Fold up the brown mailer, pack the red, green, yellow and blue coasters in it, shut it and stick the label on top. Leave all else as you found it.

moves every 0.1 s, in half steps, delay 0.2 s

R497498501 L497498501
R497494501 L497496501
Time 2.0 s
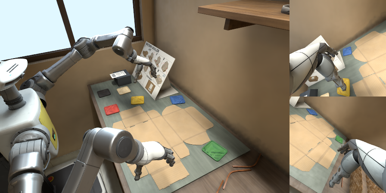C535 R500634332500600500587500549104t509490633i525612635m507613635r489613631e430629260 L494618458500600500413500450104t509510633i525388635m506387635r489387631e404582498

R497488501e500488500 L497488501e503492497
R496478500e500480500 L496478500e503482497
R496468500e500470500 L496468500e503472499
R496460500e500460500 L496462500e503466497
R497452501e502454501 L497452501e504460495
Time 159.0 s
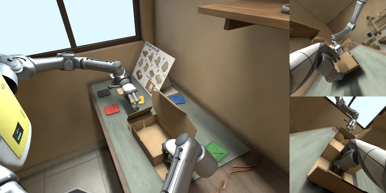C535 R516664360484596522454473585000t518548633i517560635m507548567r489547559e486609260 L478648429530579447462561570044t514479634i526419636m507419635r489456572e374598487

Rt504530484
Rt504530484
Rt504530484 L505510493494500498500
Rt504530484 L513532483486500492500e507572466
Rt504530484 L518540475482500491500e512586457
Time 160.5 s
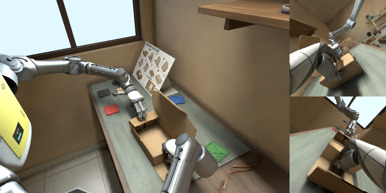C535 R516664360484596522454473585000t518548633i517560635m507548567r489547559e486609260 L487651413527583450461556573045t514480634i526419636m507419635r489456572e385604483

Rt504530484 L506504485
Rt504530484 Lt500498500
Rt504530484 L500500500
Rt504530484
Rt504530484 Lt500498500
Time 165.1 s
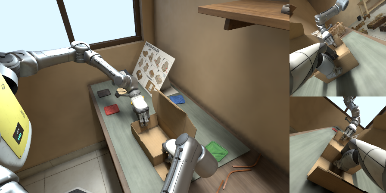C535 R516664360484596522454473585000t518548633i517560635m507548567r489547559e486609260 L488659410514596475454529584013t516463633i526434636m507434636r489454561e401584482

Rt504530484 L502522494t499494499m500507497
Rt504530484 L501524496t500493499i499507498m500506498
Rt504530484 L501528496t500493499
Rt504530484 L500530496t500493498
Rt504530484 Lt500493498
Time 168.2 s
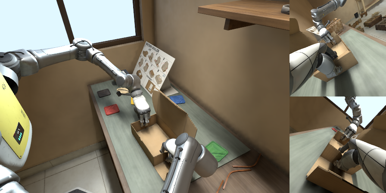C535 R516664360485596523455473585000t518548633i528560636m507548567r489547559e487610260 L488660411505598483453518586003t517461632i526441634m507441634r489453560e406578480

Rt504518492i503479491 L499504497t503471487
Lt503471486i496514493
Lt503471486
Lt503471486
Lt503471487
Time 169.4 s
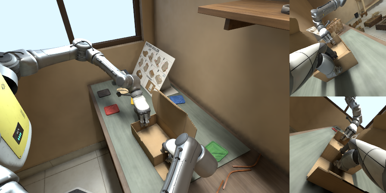C535 R516664360485596522455473585000t518548633i523561636m507548567r489547560e487610261 L489660411506598483453518586004t517462633i525441634m507441634r489453559e406579480

R500506500499500504500t507518492i502479491 Lt500494499m500501500
Rt507518492 Lt500494499i500501500
Rt507518492 L496532499t500494499m500500501
R498506499t508517492 Lt500493498
Rt507517492i500478490 Lt500493499m500499500
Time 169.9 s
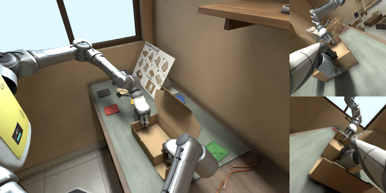C535 R516664360483596522455473585000t518549633i521561636m507548567r489547560e487610261 L489661410507598484453518586007t516465634i525442634m507441634r489453559e407580479

Rt508517493 Lt500494499
Rt508517493i499477490 Lt500494499
Rt509516493i495475488 Lt500494498
Rt509516493i497475489 Lt500494498r500501503
Rt510517492i504480492 Lt500494498
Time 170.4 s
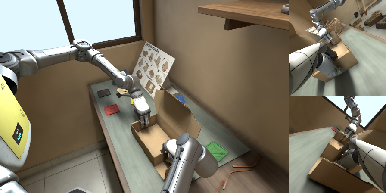C535 R516664360483596522455473585000t518549633i520562636m507548567r489547560e487610261 L489661410507598484453518587008t516465634i525442635m507441634r489453559e407579479

Rt510518492 Lt500494499
Rt510517492i503479491 Lt500494499
Rt509517493i501477490 Lt500494499
Rt510517492i502478490
Rt505510496i501488495 L496526500t501489497i500502499m500502499
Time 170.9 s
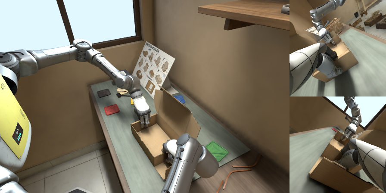C535 R516664360483596522455473585000t518549633i518561636m507548567r489547560e487610261 L489661410507598484453518587008t516465634i525442635m507441634r489453559e407580479

R497502501t501501500i501499500 L496522500t502483495i499505498m499505498
R497500501t500500499i502501501 L496516500497498507500t502481493i499506497m499506497
R497498501t500499500i501501500 L498512499t502481494i499507498m500506498r500500502
R498496499 L498510499t502481494
Rt500499500i500501499 Lt502481494r500500501
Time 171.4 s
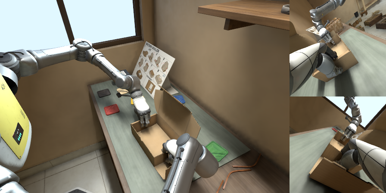C535 R516664360483596522455473585000t518547633i519563637m507548567r489547560e487610261 L489661410507598484453517586005t516463634i525442634m506442633r489453559e406579479

R498486499t499496500i500504500 Lt502481493i498507497
R497470501t498488500i499508499m500499505r500498505 L496510499t502481494m499506497
R499452502t498487501i498507500m500499506 Lt502481493
R500442500i498503500m500500506r500499506 Lt502481493
R501434498m500500507r500499506 Lt502481493
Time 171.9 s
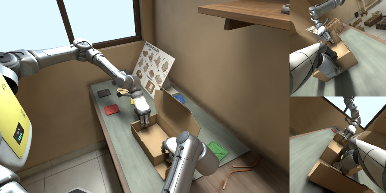C535 R516660360483596522455473585003t517539633i518569635m507548570r489545563e487608260 L489661410506598484452517586005t516463634i525442635m507442634r489453559e406579479

R503430497i499498500r500499505e513464494 Lt502481493
R506424496t500499500m500499504r500499504e514460497 Lt502481493
R509418493m500500502e514458497 Lt502481493
R509432493m500500502 Lt502481494
R505464498 Lt502481494
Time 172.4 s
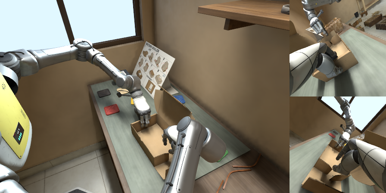C535 R517641359483596522455473585010t516532634i516570636m507547578r489544571e490599257 L489661410506598483452517586005t516463634i525442635m507442634r489453559e406579479

R500490500 Lt502481494
Lt502481493
Lt502481493
Rt500499501i500502500 Lt502481493
Rt498491502i500511502m499501507 Lt502481493
Rt496477502i502525502m498512533 Lt502481493
Rt495466499i505532500m498537550 Lt502481493
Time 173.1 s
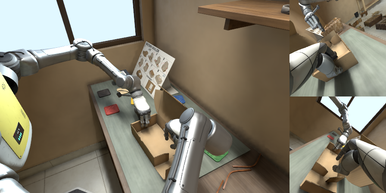C535 R518634358483596522455473585011t515532634i516570636m507547580r489544571e491595256 L489661410506598483452517586005t516463634i525442635m507442634r489453559e406579479

Rt495468497i508530497m498556544 Lt502481493
Rt497479497m502551522 Lt502481494
Ri505509498m502531504 Lt502481494
Rm502514500 Lt502481494
Ri501501500 Lt502481493
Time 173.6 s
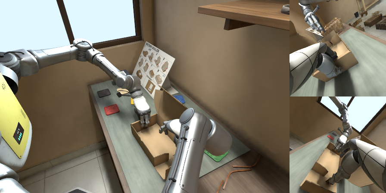C535 R518634358483596521455473585096t509493634i524609635m505599635r489544571e491595256 L489661410506598484452517586005t516463634i525442635m507442634r489453559e406579479

R501500498497500497500t501504500i500495500m500494500 L496508500t502481493
R504504491492500493500t501507501i500491501m500489500 L494502504
R506504485487500489500t502510500i500489500m500488500 L488498515
R505504482486498486500t502510500i500490500m500490500 L479498533t502482494e478502513
R504502484486498486500t502510500i500489500m500490500 L470500546e468504518
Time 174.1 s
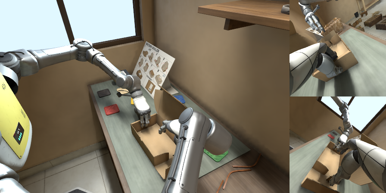C535 R519635357485597519455476586096t509494634i526607635m507606635r489544571e491594256 L489661411505598483452517586005t516463634i525442635m507442634r489453559e406579480

R501504485487498489500t502510500i500489500m500490500 L467500552e463508518
R502504490491500490500t502511500i500489500m500489500 L467500552e464510516
R500508494494500493500t502511500i500489500m500489500 L471502547e469506514
R499510497495500496500t502511500i500495500m500495500 L474502539
R497510501t501503500i500495500m500495500 L478502535
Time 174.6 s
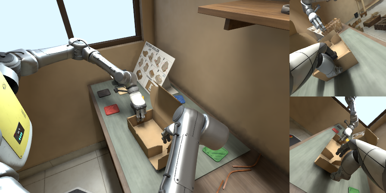C535 R521637352495600508452491587063t512510634i526589635m507589635r489544571e492590255 L482660422505598483452517586005t516463634i525442635m507441634r489453560e397579485

R497510503t500503500i500497500 L484506524t503481494i499506498m499508496
R497512501t500499500i500499500m500499500 L491514514t503482494
R498518499502500501500t500507499i500496499m500497499r500500499 L497518503
R499524497504500501500t500501500i500499500m500499500r500500501
R501530498504500501500t500503500i500498500m500498500r500499500 Lt502482493i498506497m500507497
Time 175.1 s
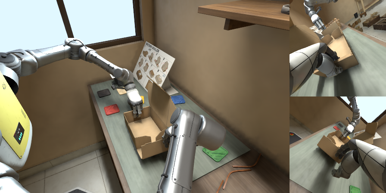C535 R521640352497600506452494587047t513519634i526581636m507581635r489544571e492591255 L478661430505598483452518586005t516463634i525443635m506440634r489453559e391579487

R503532499504500501500t500499501i500501501m500501501r500500501 Lt502482493
R501532496504500501500i500501500m500501500 Lt502482493
R501532496504500501500 L496516500t502482494
R501532496504500501500 Lt502482494
R501532496503500503500 Lt502482494
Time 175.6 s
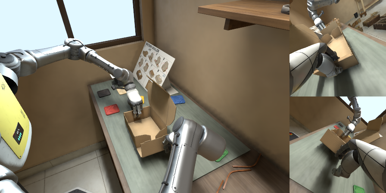C535 R521648352496599509452490587043t514521634i526580636m507580636r489543572e490596255 L478661430506598483452518586005t516463634i525443634m507440634r489453559e391580487

R501526496504500501500 Lt502482494
R501512498 Lt502482493
R500504500500500500500 Lt502482493
Lt502482493
R497498501 Lt502482494
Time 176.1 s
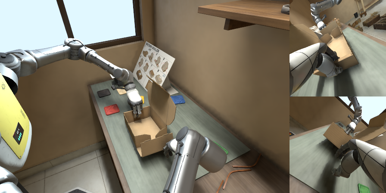C535 R522655351494599512452486587044t514521634i526581635m507581635r489544572e488601255 L478661430506598483452518586005t516463634i525443634m507440634r489453559e391580487

R491498496500502500500 L496514499499502504500t501490497i499504499m499504499r500500501
R478498485500508500500 L496508500499510504500t500499500i500501500m500501500
R466498476500512500500e481490454 L496502500499518504500t500501500i500499500m500499500
R461496472500514500500 L496496500499520504500
R461496474500514500500 L496490499499518502500t500501500i500499500m500499500
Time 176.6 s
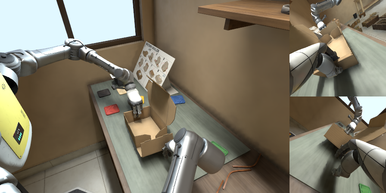C535 R520655349494599512454487588044t514521634i526581635m507581635r489544572e487600252 L478661430505598483455518588006t516463634i525442635m507440634r489453559e391580487

R465496478500512500500 L498488495497510501500i500499500m500499500r500500499
R472498483502508501500 L500490494494502500500t500503499i500496500m500495500
R480502490502506501500 L501494496493498497500t499505499i500492500m500493500r500502505
R489504496 L499496497493498497500i500492501m500493501r500501507
R493506502 L498498499494500498500t500502501i500494501r500503509
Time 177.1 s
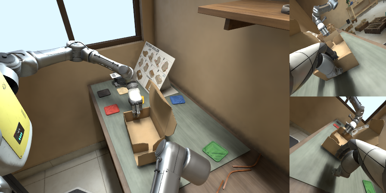C535 R511654343496599513464487592044t514521634i526581635m507581635r489544572e481598240 L478659429502598480465520592011t516466634i525440634m507438634r489453559e393583486

R497506503 L497504501496500499500t500499501r500502507
L498510499i501498500
L498516499r500500503
L498520499m500499500
L496524499r500500503e514512492
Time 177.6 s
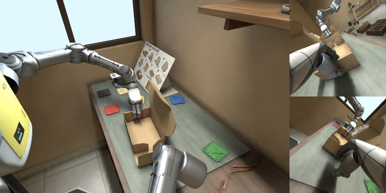C535 R510656343495599513466486593044t514521634i526581635m507581635r489544572e480598239 L478660429504597475465524591022t515469634i525431635m507431635r489457569e392585485

hold
R501500503 Lr500500504
L496522500r500500505
hold
R492482503498502499500 Lt500499500r500500506
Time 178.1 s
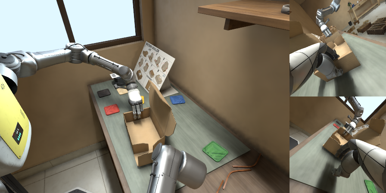C535 R509656343495599513465486593044t514521634i526581635m507581635r489544572e481598239 L479660429506597476466525591023t515469634i526430635m507430635r489456568e392585485

R478448507494506498500
R469428520493508497500 Lr500500506
R472434541489506496500 Lr500500507
R480450563486504497500
R488466583484502496500 Lr500500507
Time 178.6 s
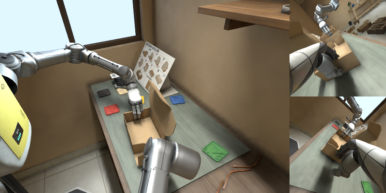C535 R506647345497599510469490594044t514521634i526581635m507581635r489544572e481594238 L479660429507597476466525591022t515468634i526430635m507430635r489456568e392585486

R491482591484502496500
R494496590485500494500 Lr500500508
R495510581487500495500
R496526567491500496500 Lr500500508
R497540548493500497500 Lr500501509
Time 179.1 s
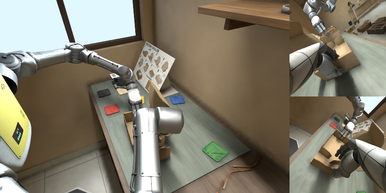C535 R503640365501600496471504595044t514521634i526581635m507581635r489544572e492593259 L479660429507597476466525591022t515468634i526430635m507430635r489456569e392585486

R498552527
R501560515
R500566506501500498500e490532509
R496554509503500499500e492524510 Lr499499508
R491526529506500500500e497520520
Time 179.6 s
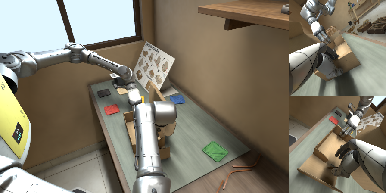C535 R502651376503599489471511595044t514521634i526581635m507581635r489544572e494600273 L479660429507597476466525591022t515468634i526430635m507430635r490458571e392585486

R488506543508500501500
R486500542506500502500
R492482521506500502500 Lr500499507
R502450484
R509428454506500500500
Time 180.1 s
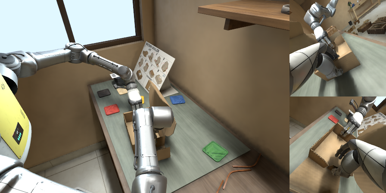C535 R499658384502600493471507595044t514521634i526581635m507581635r489544572e493605278 L478660429507597476466525591022t515468634i526430635m507430635r489458571e392585486

R508424439507500503500
R506436429507500505500 Lr501499507
R506454423507500503500
R507472415507500503500
R508490407507500505500
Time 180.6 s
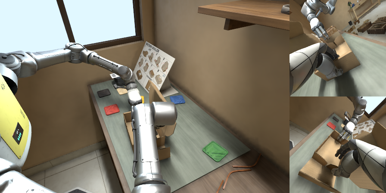C535 R500642373501600499471501596044t514521634i526581635m507581635r489544572e494596265 L478660429507597476465525591022t515468634i526430635m507430635r489457571e392585486

R509506405507500505500
R509524414509500505500
R510540429509500505500
R510556450507500503500 Lr499499506
R507568471506500502500
